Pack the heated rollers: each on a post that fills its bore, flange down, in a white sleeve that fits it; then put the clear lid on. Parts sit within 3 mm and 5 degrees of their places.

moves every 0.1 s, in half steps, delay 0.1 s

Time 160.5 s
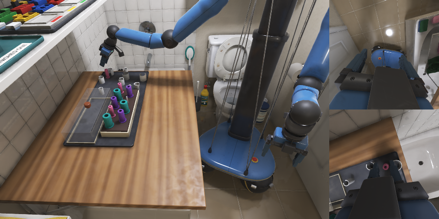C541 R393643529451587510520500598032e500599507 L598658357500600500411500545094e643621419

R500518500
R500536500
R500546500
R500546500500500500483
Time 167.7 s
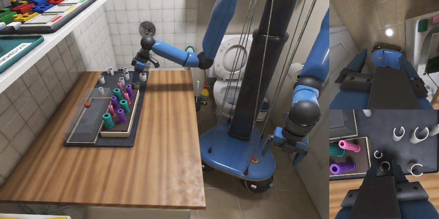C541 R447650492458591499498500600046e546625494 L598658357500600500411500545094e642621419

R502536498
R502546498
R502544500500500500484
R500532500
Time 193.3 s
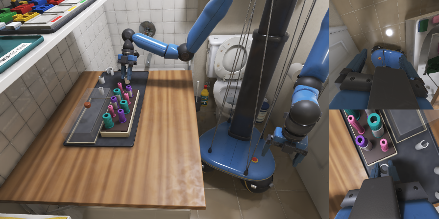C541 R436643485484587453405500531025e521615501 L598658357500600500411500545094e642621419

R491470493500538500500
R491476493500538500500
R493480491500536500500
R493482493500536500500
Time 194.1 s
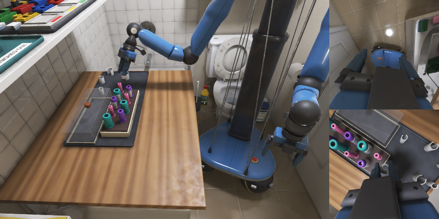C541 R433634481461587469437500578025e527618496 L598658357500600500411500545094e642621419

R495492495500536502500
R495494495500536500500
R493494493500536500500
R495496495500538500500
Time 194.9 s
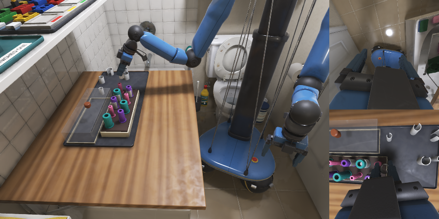C541 R430631478450586494489500599025e529619490 L598658357500600500411500545094e642621419

R497496495500536500500
R497498493500538500500
R497498493500538500500
R497496493500536500500
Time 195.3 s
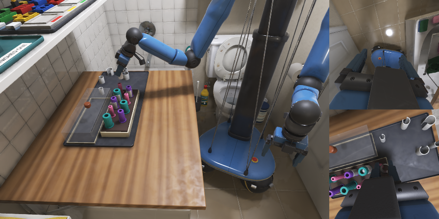C541 R429631477451586509518500598025e528618487 L598658357500600500411500545094e642621419

R499498496500536500500
R499498496500536500500
R499498494500538500500
R499498494500538500500
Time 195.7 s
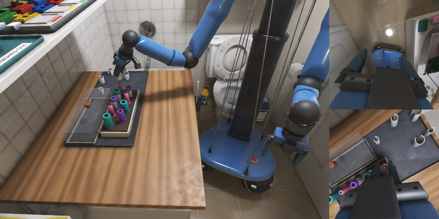C541 R429630476455586522544500590025e524616483 L598658357500600500411500545094e642621419

R499496494500536500500
R499498494500536500500
R501498494500536500500
R501498494500536500500
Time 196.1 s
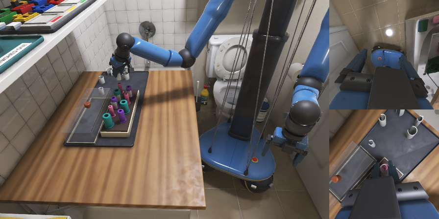C541 R429630475463586534568500573025e520613479 L598658357500600500411500545094e642621419

R499498494500536500500
R501500492500536500500
R501502494500530500500
R501504496500522500500
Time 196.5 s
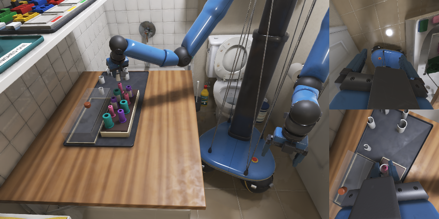C541 R429630473473586543585500552025e514609475 L598658357500600500411500545094e642621419

R500504498498512500500
R500506500
R502504500500500500500
R502502500
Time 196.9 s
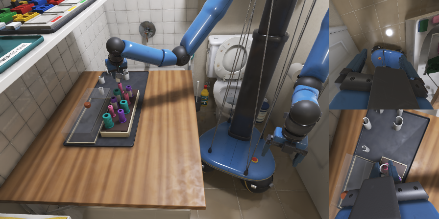C541 R429631473477587544589500545025e512607474 L598658357500600500411500545094e642621419

hold
hold
R500510500
R502522498
R502528498500498500500
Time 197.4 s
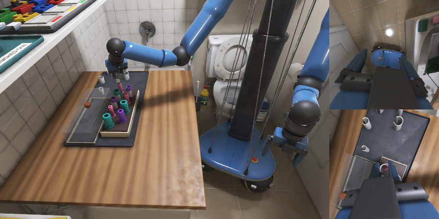C541 R429633473477587545589500545025e513607474 L598658357500600500411500545094e642621419

R500532500
R500546500
R500558500
R500554500
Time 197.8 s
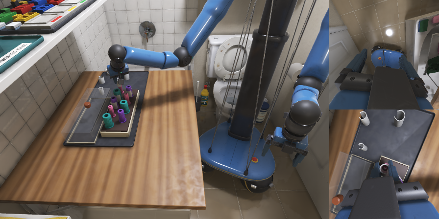C541 R429641472477587544589500546025e515609475 L598658357500600500411500545094e642621419

R500538500500500500510
R500520500
R502508500
R502502500
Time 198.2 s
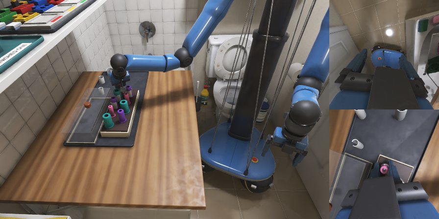C541 R429650473477586545589500546035e516610475 L598658357500600500411500545094e642621419

R500500500
hold
hold
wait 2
R500466500
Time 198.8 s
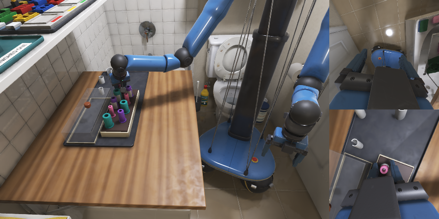C541 R429650473477586545589500546035e516610475 L598658357500600500411500545094e642621419

R497436508
R482444538500494500500
R467468572500488500519
R456492590500484500500
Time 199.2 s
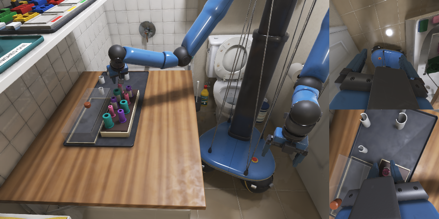C541 R426640478475586544587500549035e514609476 L598658357500600500411500545094e642621419

R451508596500482500500
R453514596500484500500
R455512596500484500500
R453510594500482500500
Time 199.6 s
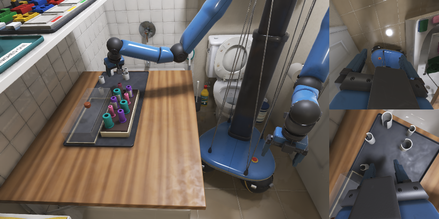C541 R416642499471587540580500559054e511608485 L598658357500600500411500545094e642621419

R453512594500482502500
R453512594500484502500
R453512594500484500500
R453512594500482500500
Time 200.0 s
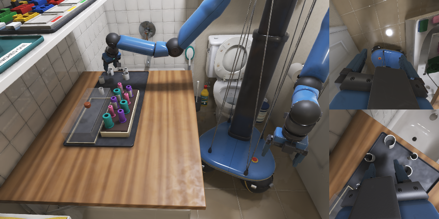C541 R406644520465587536572500569054e506605495 L598658357500600500411500545094e643621419

R456514590500484502500
R464516573500488502500
R476516551502490500500
R488512524
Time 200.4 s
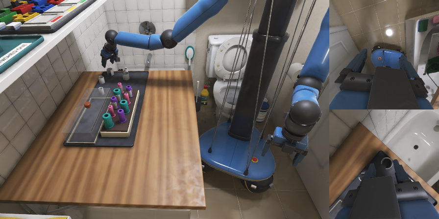C541 R397648538462587532564500577054e499598505 L598658357500600500411500545094e643621419

R497508506
R500504498
R500502498
hold
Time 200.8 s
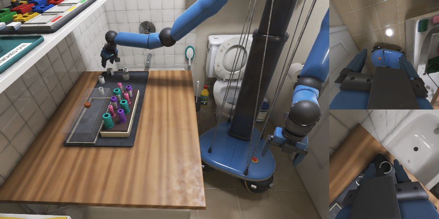C541 R396649540461586532563500578054e498596507 L598658357500600500411500545094e643621419

hold
R502516500
R502534502
R502544502
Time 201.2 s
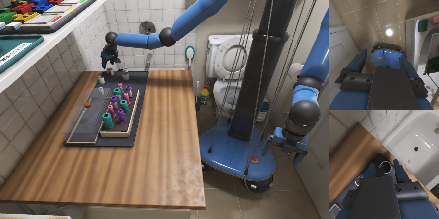C541 R397652540461587532563499578054e498596507 L598658357500600500411500545094e642621419

R500544500498500500484
R500534500
R500516500
hold
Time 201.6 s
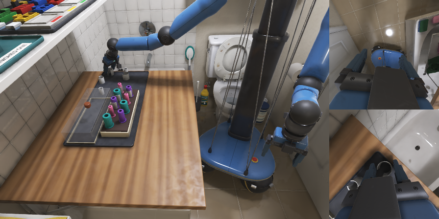C541 R396661540462587531563500578045e496594507 L598658357500600500411500545094e642621419

hold
hold
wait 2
R501470496500498502500
R502438488500496502500
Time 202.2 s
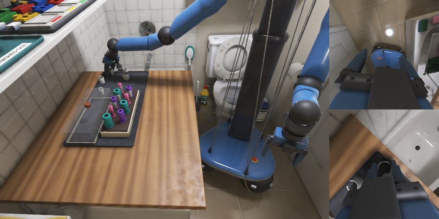C541 R397661540461587531563500578041e496594507 L598658357500600500411500545094e642621419

R507424465500488500500
R513428439500478500500
R516448420502470500500
R519468404500466500500
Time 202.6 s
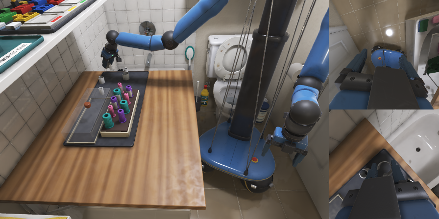C541 R398646533458587527555501583041e502600504 L598658357500600500411500545094e642621419

R519480400500466498500
R519486400500464498500
R520486398500464500500
R521486400500464500500
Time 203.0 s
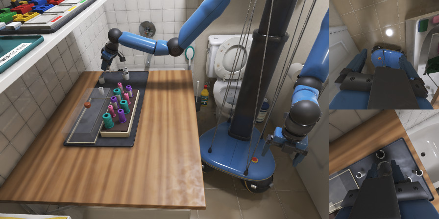C541 R402640511453587516531500595041e508607497 L598658357500600500411500545094e642621419

R521486400500464500500
R521486400498464500500
R521488400498464500500
R521486400500466500500
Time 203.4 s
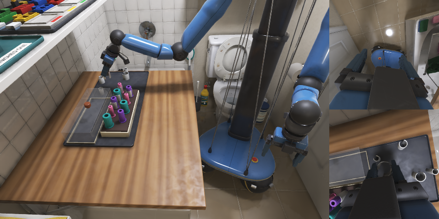C541 R407637489450587502504500600041e512610491 L598658357500600500411500545094e642621419

R523486400500466500500
R523486400500464500500
R523486400498464500500
R523486400498464500500
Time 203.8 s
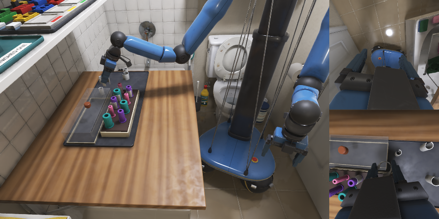C541 R411634466451586489477499597041e514611486 L598658357500600500411500545094e642621419

R523486400500464500500
R523486400500464500500
R523484400500464500500
R525484401500464500500
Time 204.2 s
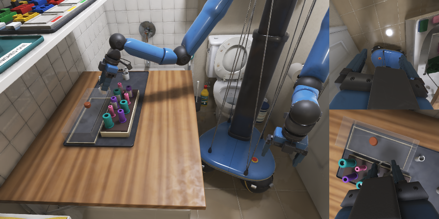C541 R416632444456586476452500588041e514609479 L598658357500600500411500545094e642621419

R525486401498464500500
R525486403498466500500
R525488403500466500500
R524494407500466500500
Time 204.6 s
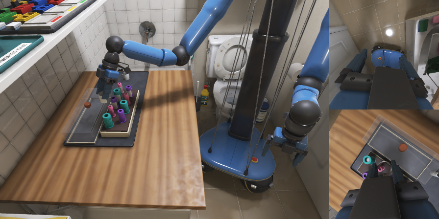C541 R422629422464586465430500571041e512606472 L598658357500600500411500545094e642621419

R519508428500474500500
R513520455500484500500
R507518479498492500500
R501510496
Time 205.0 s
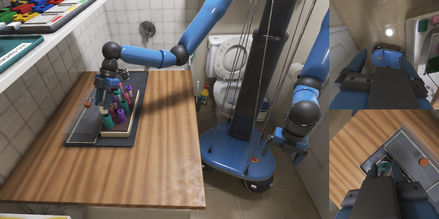C541 R426630406472587459417499556041e510602465 L598658357500600500411500545094e642621419

R500504502500500500500
hold
hold
hold
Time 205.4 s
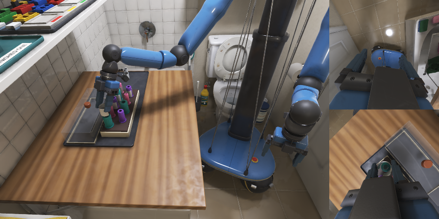C541 R426632405472586458417500555041e510602465 L598658357500600500411500545094e642621419

R498510502
R498520502500502500500
R498528502
R500534500
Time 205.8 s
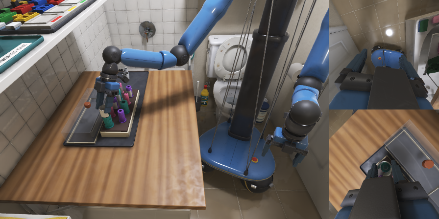C541 R425634405472587458417500556041e511603466 L598658357500600500411500545094e643621419

R500548500
R502558500
R502552502
R500538502
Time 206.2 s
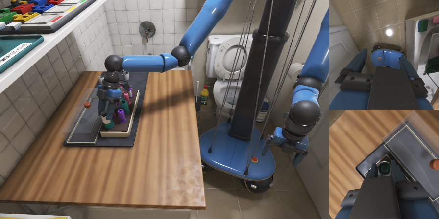C541 R425644405472587459417500556041e512604466 L598658357500600500411500545094e642621419

R500520500
R500508500
hold
hold
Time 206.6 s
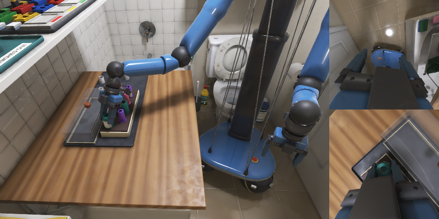C541 R425650405472586458417500556041e512605467 L598658357500600500411500545094e642621419

hold
R500502500500500500510
hold
hold
hold
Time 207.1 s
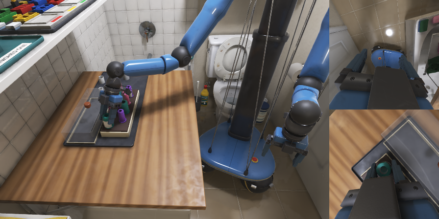C541 R425650405472587459417500556051e513605467 L598658357500600500411500545094e643621419

hold
hold
R502466500
R500432502
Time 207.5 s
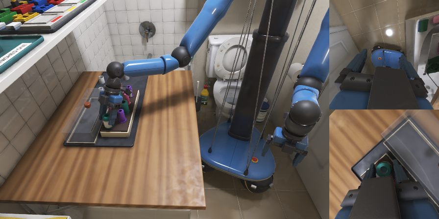C541 R425649405472587459417500556051e513605467 L598658357500600500411500545094e642621419

R498414512500506500500
R498416528500516498503
R497448546500526500500
R497482558500532500500
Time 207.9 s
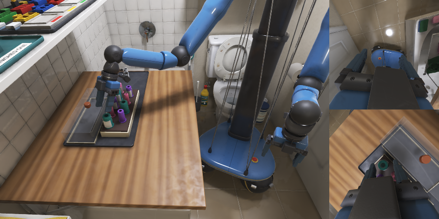C541 R425632409468586461422500563051e511604467 L598658357500600500411500545094e642621419

R497502562500534500500
R494506564500536500500
R496510566500536500500
R498508564500536500500
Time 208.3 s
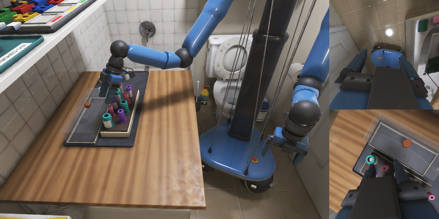C541 R424632423459586470441500581054e516609471 L598658357500600500411500545094e642621419

R498508564500536498500
R496508566500536500500
R496506564500536500500
R498508566502536500500
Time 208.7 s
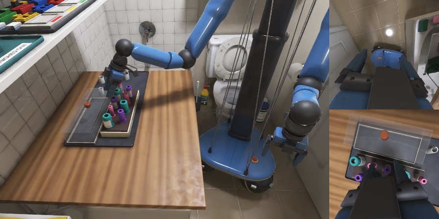C541 R424634438453586482466501594054e520612476 L598658357500600500411500545094e642621419

R498506566502536500500
R500508565500536500500
R500508565500536500500
R498508566500536500500
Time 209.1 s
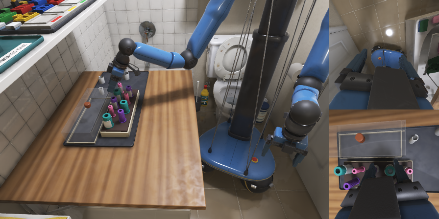C541 R424635452450586496493500600054e523615479 L598658357500600500411500545094e642621419

R498506566500536500500
R500506565502536500500
R500506565502536500500
R500508565500536500500
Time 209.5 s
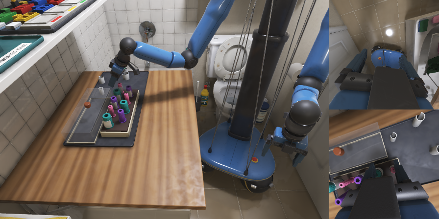C541 R423637467451586510521500598054e524616482 L598658357500600500411500545094e642621419

R500508565500536500500
R502506565500536500500
R502506565500536500500
R502506565500536500500
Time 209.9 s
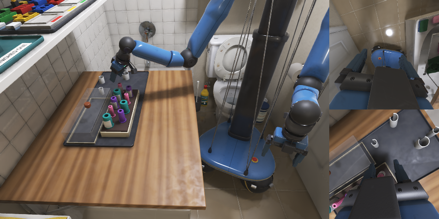C541 R424639481455586523547501588054e523616484 L598658357500600500411500545094e643621419

R502506565500536500500
R502506565500536500500
R502508563500536498500
R502508565502536498500
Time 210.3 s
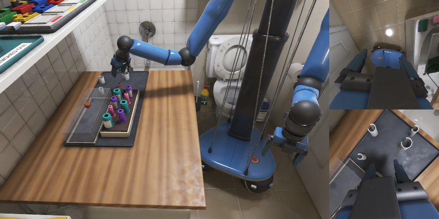C541 R424640496464587534569501572054e521615487 L598658357500600500411500545094e642621419

R502506563502536500500
R502506563500536500500
R504506563500536500500
R504506563500536500500
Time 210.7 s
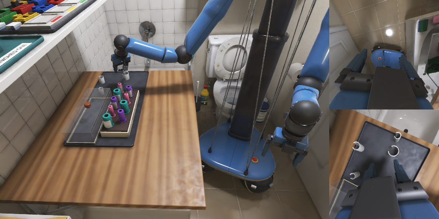C541 R425642510475587543587500550054e517613490 L598658357500600500411500545094e643621419

R504510563500534500500
R503512559500532500500
R501522545500526500500
R502532529500518500500
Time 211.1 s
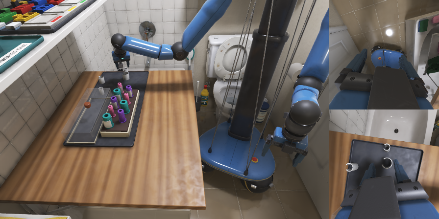C541 R426645523487587548596500526054e512610494 L598658357500600500411500545094e643621419

R502524512
R502512502
hold
hold
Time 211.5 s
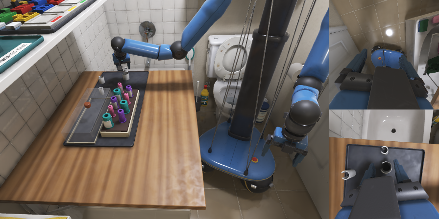C541 R426650526490587549598500521054e511609495 L598658357500600500411500545094e642621419

R500500500
hold
hold
hold
R502516500
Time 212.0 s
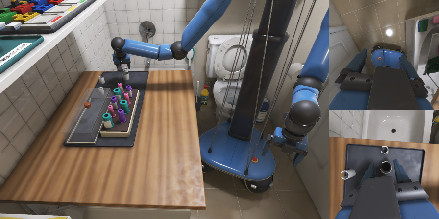C541 R426650526489587549598500521054e512609495 L598658357500600500411500545094e642621419

R504534499
R502544498
R500544500500500500484
R500532500
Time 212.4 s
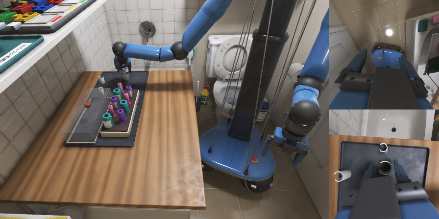C541 R427657525490587549598500521054e512610495 L598658357500600500411500545094e642621419

R500516500
R500506500500500502500
hold
hold
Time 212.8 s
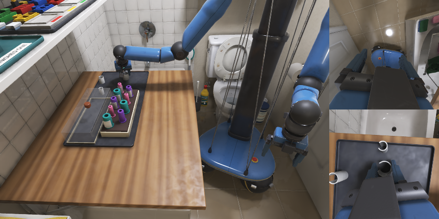C541 R426661526489587549598500521041e513610495 L598658357500600500411500545094e642621419

hold
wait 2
R500468500
R500432498500498500500
R500408490500490500500
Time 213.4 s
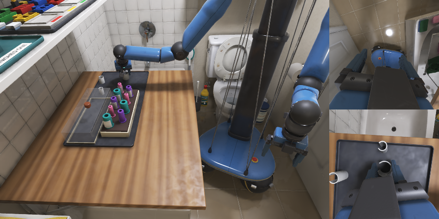C541 R427658525489587549598500521041e513610495 L598658357500600500411500545094e643621419

R503402480500482500500
R503416470500474500500
R502438462500466498500
R502460460502464498500
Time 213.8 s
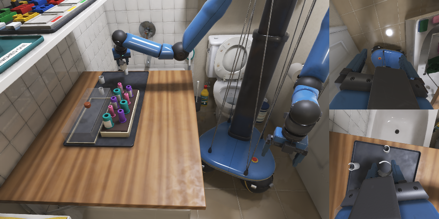C541 R427638521482587547594501534041e514611494 L598658357500600500411500545094e642621419

R502474460502464500500
R502482460500464500500
R504488460500464500500
R504494458500464500500
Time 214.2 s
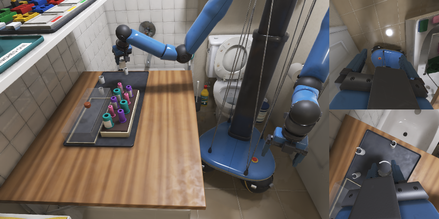C541 R427632512471586541581500559041e518613492 L598658357500600500411500545094e642621419

R502498458500464500500
R502498458500464500500
R504500458500464500500
R504498458498462500500
